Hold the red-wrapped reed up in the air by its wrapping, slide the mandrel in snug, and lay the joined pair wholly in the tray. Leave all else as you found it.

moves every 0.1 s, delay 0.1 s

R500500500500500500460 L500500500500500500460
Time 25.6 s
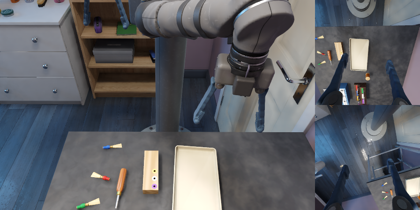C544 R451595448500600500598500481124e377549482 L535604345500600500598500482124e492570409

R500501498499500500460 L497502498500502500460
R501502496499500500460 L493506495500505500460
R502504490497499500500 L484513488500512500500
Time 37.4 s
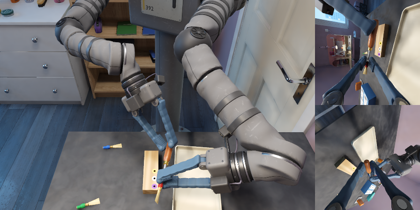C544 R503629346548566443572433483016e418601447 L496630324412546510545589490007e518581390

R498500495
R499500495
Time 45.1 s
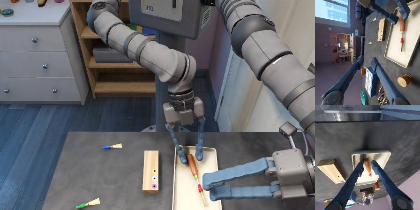C544 R519644347518589458598488516027e451584437 L520610309411545510544589490024e551569380

R496455510
R496457509
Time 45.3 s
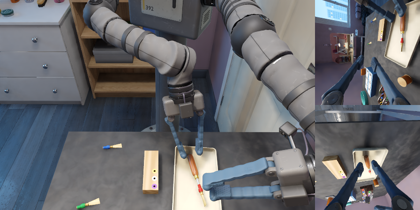C544 R518638349518589458598488516027e449581437 L520610309411545510544589490024e551569380

R497466508
R499479505501500500500
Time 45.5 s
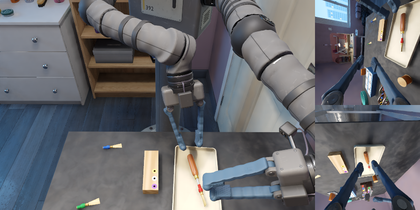C544 R517631350518589458598488516027e447576437 L520610309411545510544589490024e551569380

hold
hold
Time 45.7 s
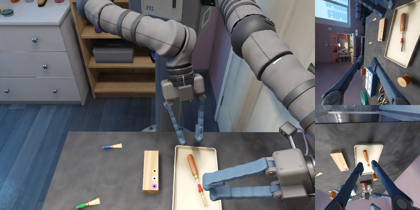C544 R517628351518589458598488516027e446573437 L520610309411545510544589490024e551569380

hold
hold
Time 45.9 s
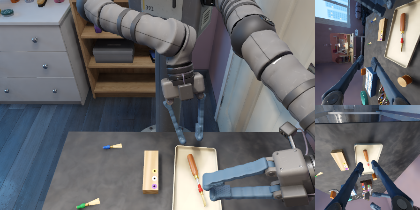C544 R517627351518589458598488516027e446573437 L520610309411545510544589490024e551569380

hold
hold
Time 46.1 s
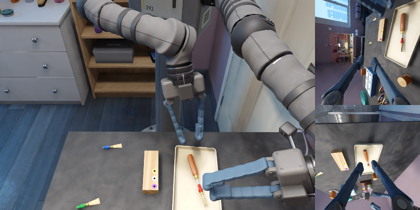C544 R517627351518589458598488516027e446573437 L520610309411545510544589490024e551569380

hold
hold
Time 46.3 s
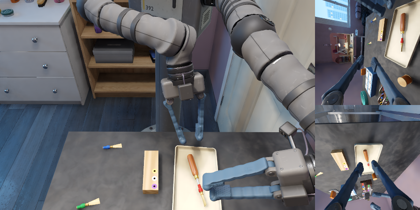C544 R517627351518589458598488516027e446573437 L520610309411545510544589490024e551569380

hold
hold
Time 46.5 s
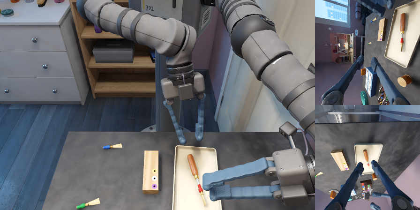C544 R517627351518589458598488516027e446573437 L520610309411545510544589490024e551569380

done
